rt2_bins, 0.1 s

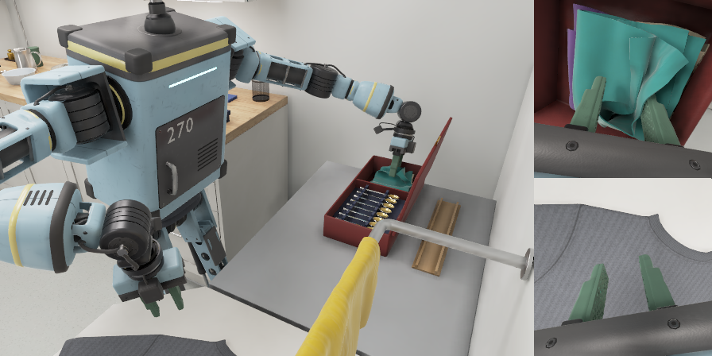R 305 -367 172, 1 21 -98, 71 69 15, 34. L 487 526 60, -1 -34 -94, 0 94 -34, 36. Base. Camera 748 -717 750, -46 73 -50, 86 52 -2

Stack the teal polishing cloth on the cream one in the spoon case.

0 128 128 128 128 128 128 176 128 129 130 130 128 128 171 128 128 128
